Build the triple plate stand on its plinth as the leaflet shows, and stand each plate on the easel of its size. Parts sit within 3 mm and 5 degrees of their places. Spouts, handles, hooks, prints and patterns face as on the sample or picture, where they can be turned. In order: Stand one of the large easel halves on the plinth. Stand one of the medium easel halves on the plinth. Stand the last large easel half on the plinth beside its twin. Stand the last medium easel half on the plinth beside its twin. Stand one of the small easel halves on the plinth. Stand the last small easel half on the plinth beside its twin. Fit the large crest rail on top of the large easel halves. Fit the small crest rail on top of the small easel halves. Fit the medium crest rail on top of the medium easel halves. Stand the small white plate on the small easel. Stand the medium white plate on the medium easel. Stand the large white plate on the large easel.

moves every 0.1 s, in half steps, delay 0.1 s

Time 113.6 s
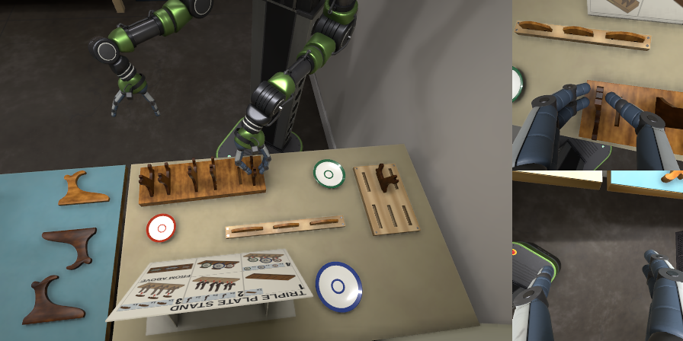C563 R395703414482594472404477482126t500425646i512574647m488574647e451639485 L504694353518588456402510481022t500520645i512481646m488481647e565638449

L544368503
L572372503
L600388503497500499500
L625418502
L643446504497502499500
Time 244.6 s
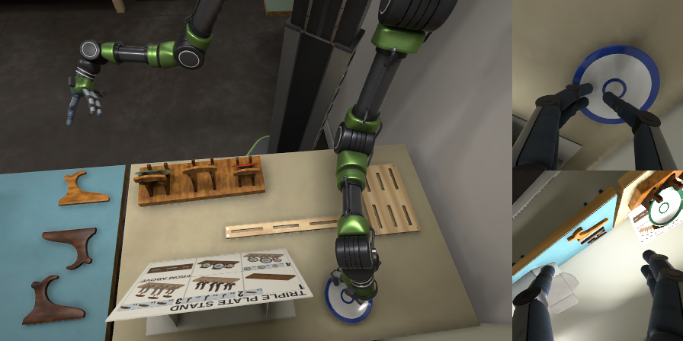C563 R353697402513527405588452498126t500427646i512572647m488571646e448665453 L571716267500600500560500420015t500515646i512485647m488481647e578669366

Lt500494500i500505500m500505500
Lt500494500i500505500m500505500
Lt500495500i500506500m500505500
L502498495501504502500t500510500i500492500m500496500
L506498483503510503500t500514500i500488500m500493500
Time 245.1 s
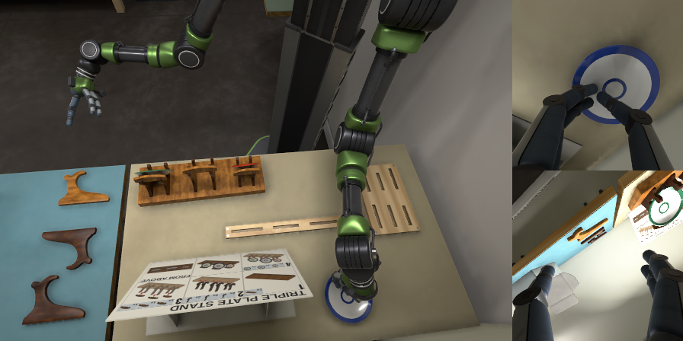C563 R353697402513527405588452498126t500427646i512572647m488571646e448665453 L571716267500600500560500420001t500507646i512492647m488487647e578669366

L511496466506516504500i500489500
L514494452510524505500
L516490440510530505500
L518490435513534506500
L517492433513534506500
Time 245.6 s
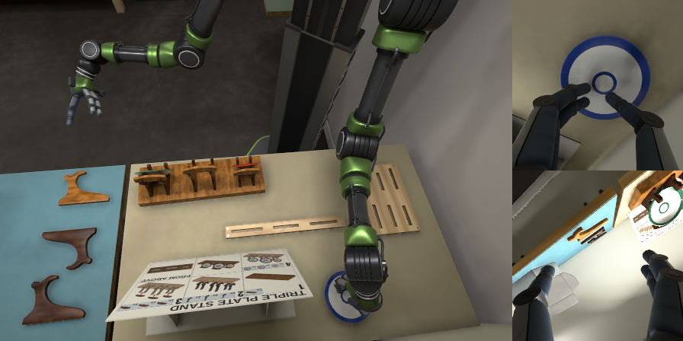C563 R353697402513527405588452498126t500427646i512572647m488571646e448665453 L573715261498600505550505414021t500520646i512482647m488481647e578667358

L517492433514534508500
L515500443511530506500
L512516459511522506500
L507530478
L505536492506504504500
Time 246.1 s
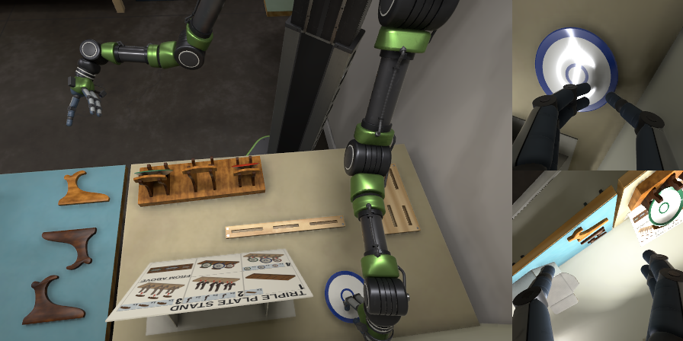C563 R353697402513527405588452498126t500427646i512572647m488571646e448665453 L576715249496599515530515406022t500520646i512481647m488481647e580659343

L504532499
L503522501503500501500
hold
L501504502
hold
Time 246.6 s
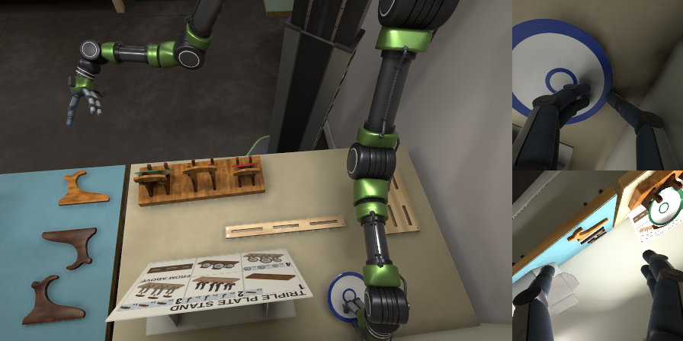C563 R353697402513527405588452498126t500427646i512572647m488571646e448665453 L576720247495598518528519406021t500520646i512481647m488481647e580656340

hold
hold
L503496503498500501500
L504492500497500499500
L506490500495500498500
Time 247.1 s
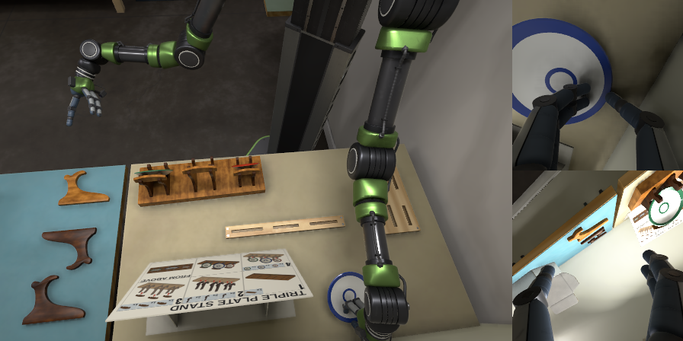C563 R353697402513527405588452498126t500427646i512572647m488571646e448665453 L576720247495598518528518406021t500520646i512481647m488481647e580656340

L504490499495500498500t500501500
L504494499493500498500
hold
L503500497496500500500
L502502495t500499500
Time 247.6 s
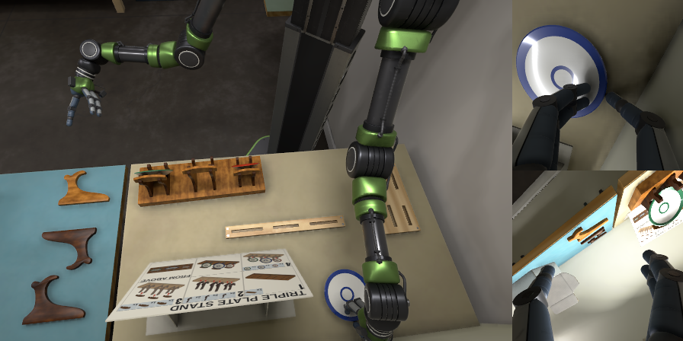C563 R353697402513527405588452498126t500427646i512572647m488571646e448665453 L577719247496599514528514405022t500521646i512481647m488481647e580658342

L502506495
L501508497
L501508497t500501500
hold
hold
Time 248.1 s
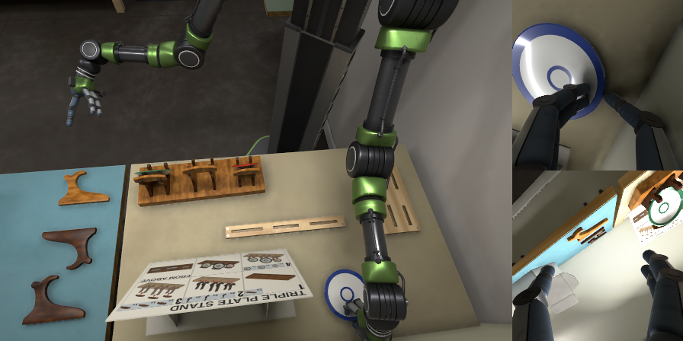C563 R353697402513527405588452498126t500427646i512572647m488571646e448665453 L577720246496599513528513405020t500519645i512481647m488481647e580658342

Lt500502500
hold
Lt500503500
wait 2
L501502508503500501500
L501500519507500502500
L499500532509500501500t500503501
L498498546510500503500t500500501
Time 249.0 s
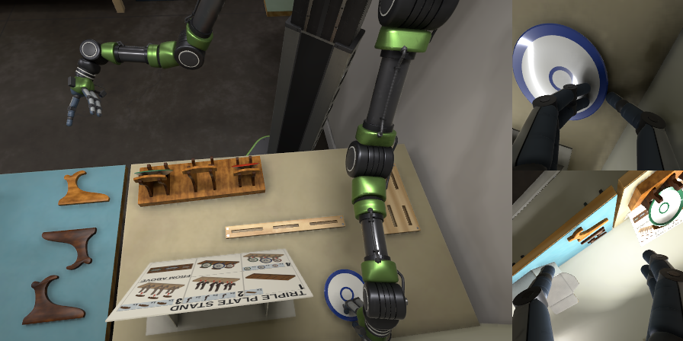C563 R353697402513527405588452498126t500427646i512572647m488571646e448665453 L577720247496599514528514405022t500521645i512481647m488481647e580658342

L496498557508502503500t500499500
L494500569508502503500t500498500
L494500573507500502500
L494500573507500502500t500498500
L494500573t500498499
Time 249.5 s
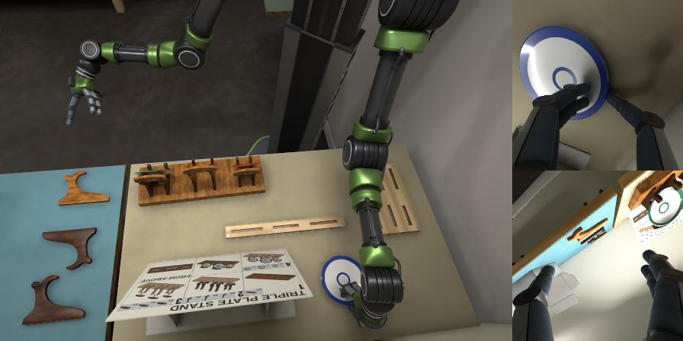C563 R353697402513527405588452498126t500427646i512572647m488571646e448665453 L575720259494598519527520406023t500521646i512481647m488481647e580663350

L495500570505500502500
L495500566504500500500
L496500557504500500500
L498500539
L500500522503500501500
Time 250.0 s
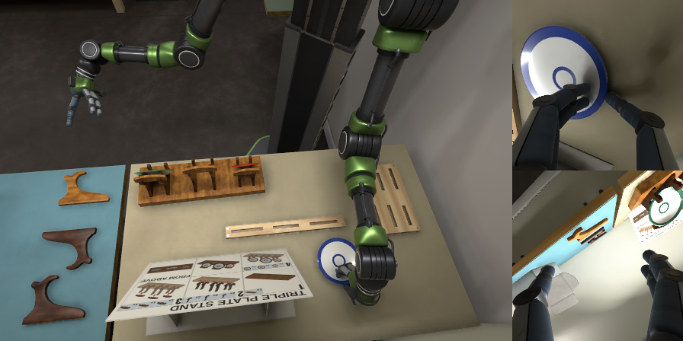C563 R353697402513527405588452498126t500427646i512572647m488571646e448665453 L574720271494597522527523406021t500520645i512481647m488481647e581668362

hold
hold
Lt500501501
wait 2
L500500511
L499500520
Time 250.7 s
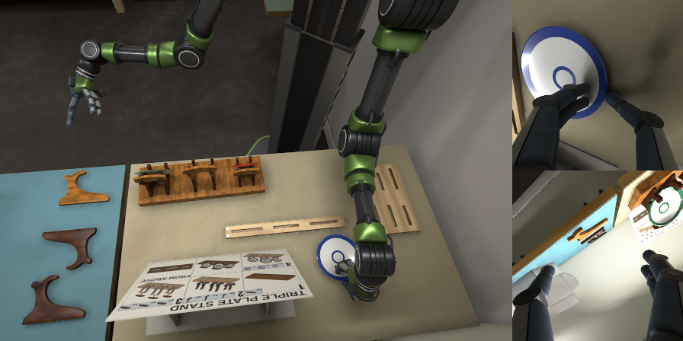C563 R353697402513527405588452498126t500427646i512572647m488571646e448665453 L574720274493597523527524407021t500519646i512481647m488481647e581669364

L499502530t500501500
L498502535
L498502533
L499502526503500501500
L499498515512500504500
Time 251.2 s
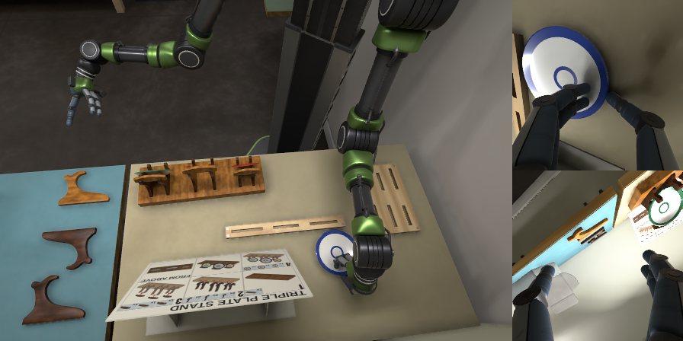C563 R353697402513527405588452498126t500427646i512572647m488571646e448665453 L573720279493597523527524407022t500521646i512481647m488481647e581670368

L502492506524500506500
L504488500531500509500
L504486499536500510500t500498500
L504486499536500510500t500497499
L504484500536500510500
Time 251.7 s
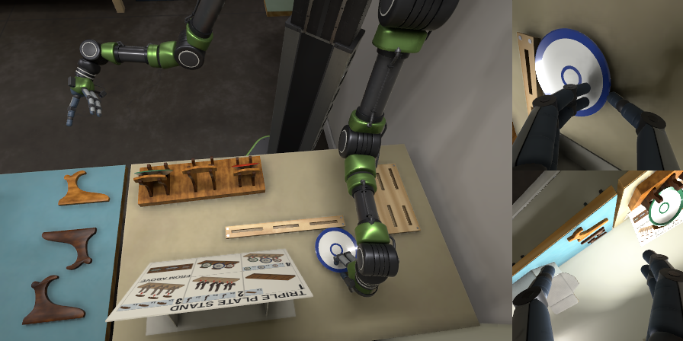C563 R353697401513527405588452498126t500427646i512572647m488571646e448665453 L573719280489593536526538411024t500523646i512481647m488481647e581668362

L503484501537500512500t500496499
L503486503534500511500t500496499
L501490504526500507500t500495499
Lt500494499
hold
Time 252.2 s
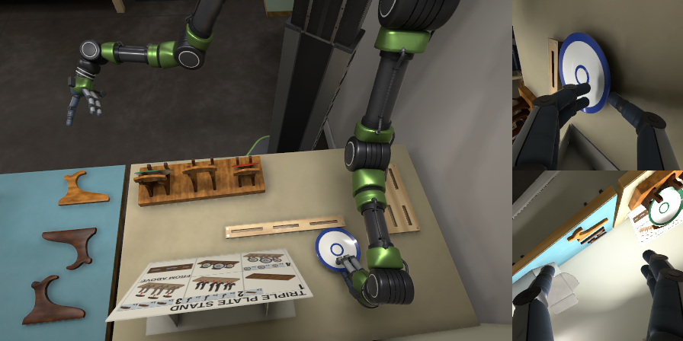C563 R353697401513527405588452498126t500427646i512572647m488571646e448665453 L573716281484580557522559423023t500521646i512481647m488481647e582662349

Lt500497499
hold
Lt500499499
hold
Lt500501500
L503498503501504502500
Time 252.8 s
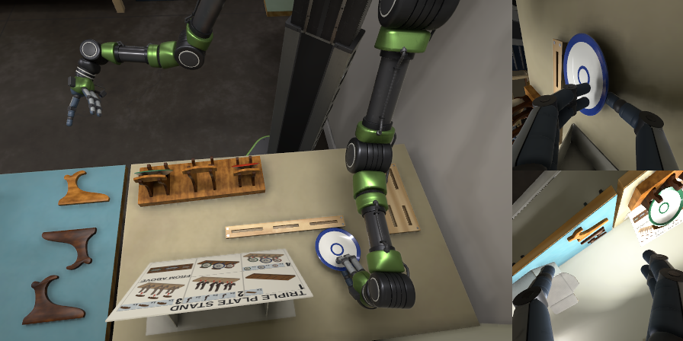C563 R353697402513527405588452498126t500427646i512572647m488571646e448665453 L573716281483579559522561424019t500518645i512481647m488481647e582661348

L502496506505510502500
L503494507510514503500t500501501
L501494508511518502500
L501494508510516503500
hold
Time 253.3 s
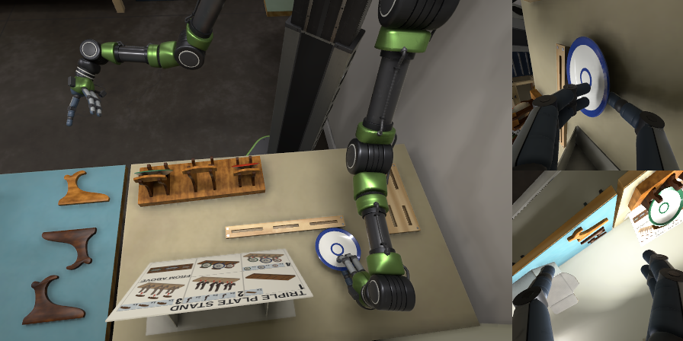C563 R353697402513527405588452498126t500427646i512572647m488571646e448665453 L573715282486576563517564425022t500520646i512481647m488481647e582660346

hold
hold
Lt500499499
hold
Li500505500m500504500
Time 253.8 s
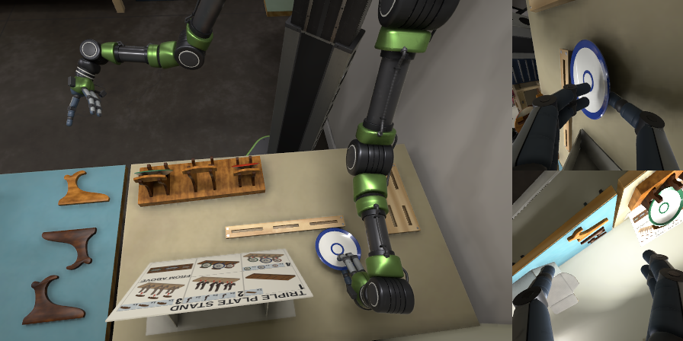C563 R353697402513527405588452498126t500427646i512572647m488571646e448665453 L573715282489575566513567426022t500521646i512481647m488481647e582660345

Li500506500m500505500
Lt500500501i500506500m500505500
Lt500501500i500506499m500505500
Li500506500m500505500
Lt500499500i500506500m500505500
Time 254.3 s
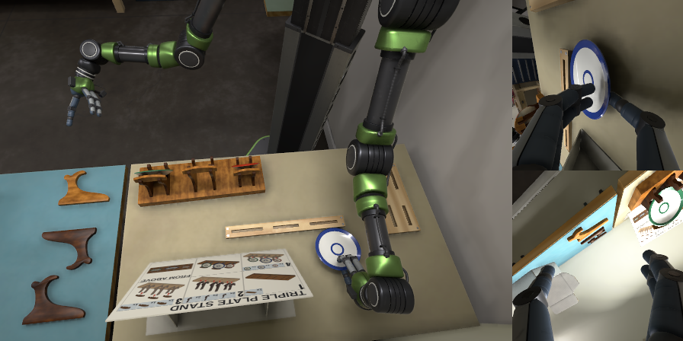C563 R353697402513527405588452498126t500427646i512572647m488571646e448665453 L573715282489575566513567426017t500522646i512489647m488487647e582660345

Lt500499500i500505500m500506500
Li500505500m500506500
Lt500498499i500501499m500501499
Lt500490497i500506497m500505497
Lt500480492i500513493m500512493
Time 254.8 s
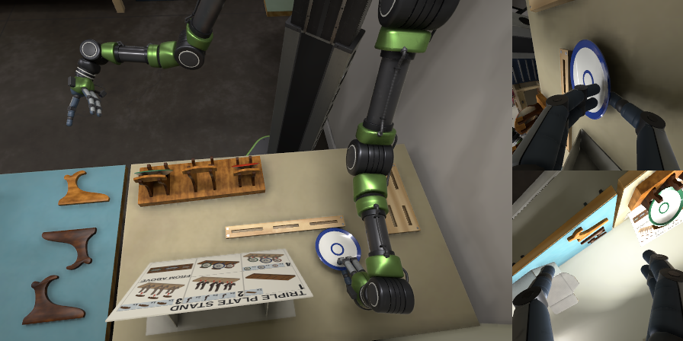C563 R353697402513527405588452498126t500427646i512572647m488571646e448665453 L573715282489575566513567426009t500521646i512495646m488494646e582660345

Lt500472485i500520488m500519489
Lt500475485i500520488m500518489
Li500520488m500519490
Lt500476487
hold
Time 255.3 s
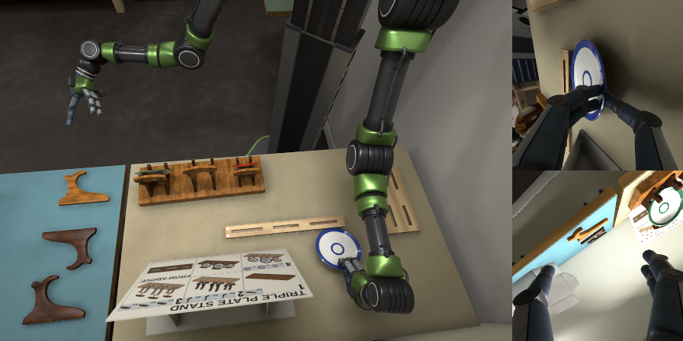C563 R353697402513527405588452498126t500427646i512572647m488571646e448665453 L573715282488575566513567427000t500513643i512498644m488497644e582660345

hold
L501488508497500499500
L501476513493500498500
L499464520489498500500
L500458523487498499500
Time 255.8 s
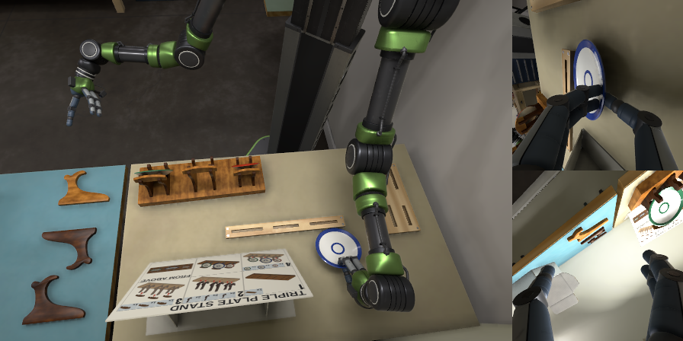C563 R353697402513527405588452498126t500427646i512572647m488571646e448665453 L573713283489575565513566426000t500513643i512498644m488498644e581661346

L499450526482498498500
L499446530478498498500
L499446530473496497500
L499446530471496496500
L500444528470494494500
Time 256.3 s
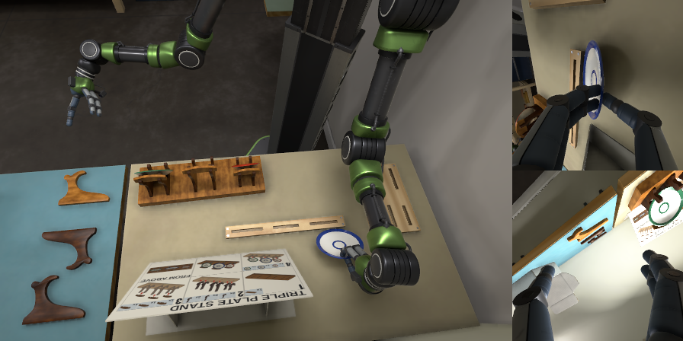C563 R353697402513527405588452498126t500427646i512572647m488571646e448665453 L573703288489585552516553417000t500512642i512498644m488497645e581666356

L500442523468494495500
L500442517466494496500t500478488i500521487m500520488
L500442511464494495500
L500442506464494495500
L501442504466496494500
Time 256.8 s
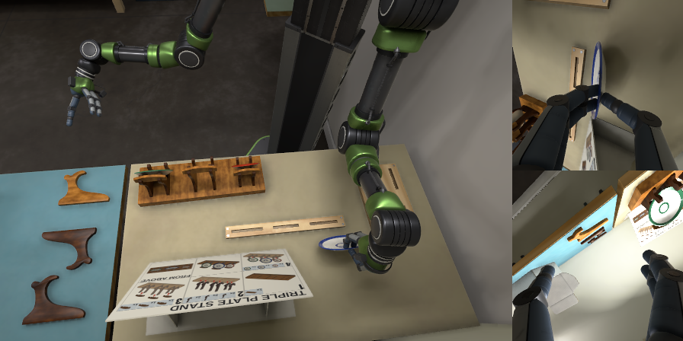C563 R353697402513527405588452498126t500427646i512572647m488571646e448665453 L572694291490594533520534408000t500512642i512498645m488497645e581670368

L502450506470496494500
L501458504475496497500
L503474503t500479489i500522486m500521487
hold
L503494501497500499500
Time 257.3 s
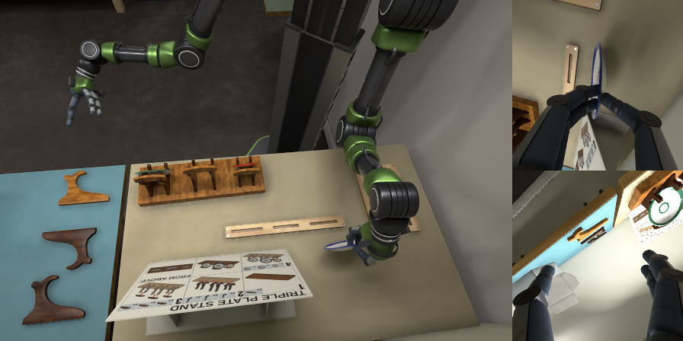C563 R353697402513527405588452498126t500427646i512572647m488571646e448665453 L572684291493599512524514404000t500512642i512498645m488497645e581672374

hold
hold
hold
L497482503501500502500
L487462505500500506500
L461436510500500517500
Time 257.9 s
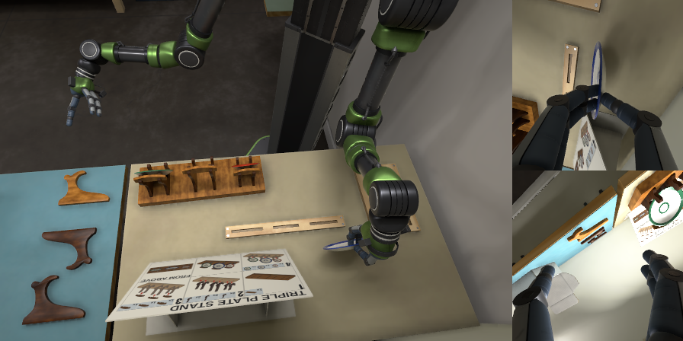C563 R353697402513527405588452498126t500427646i512572647m488571646e448665453 L572683291494599512524513404000t500512642i512498645m488497645e581672374

L432422517502500527500t500480490i500523486
L399420526502502540500
L377428532501502549500
L362438537502502555500
L355446540502502557500m500522486
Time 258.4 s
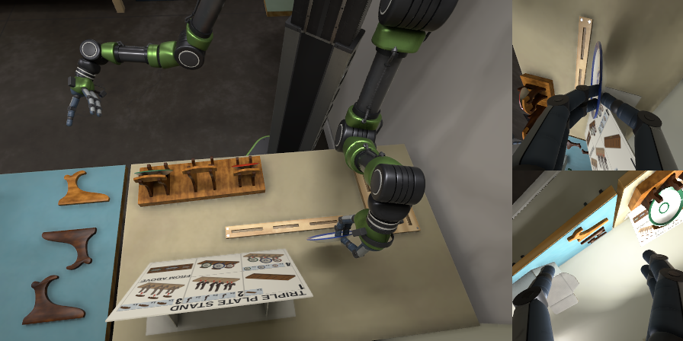C563 R353697402513527405588452498126t500427646i512572647m488571646e448665453 L560671294479597512522517404000t500512642i512498645m488497645e579670369

L352452544501500559500
L351458546501500559500
L353460554501498558500
L355462564500496556500
L362462576498494552500
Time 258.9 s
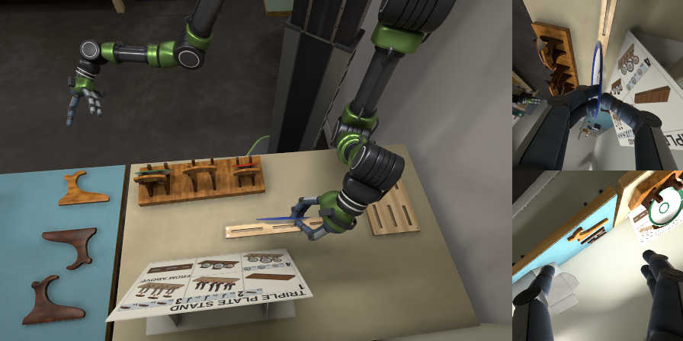C563 R353697402513527405588452498126t500427646i512572647m488571646e448665453 L527660303441580512513524404000t500512642i512498645m488497645e577671372

L366462587496492546500
L376460601496488540500
L384462612496486536500
L396466625496482529500t500480491m500522485
L408474634494480524500
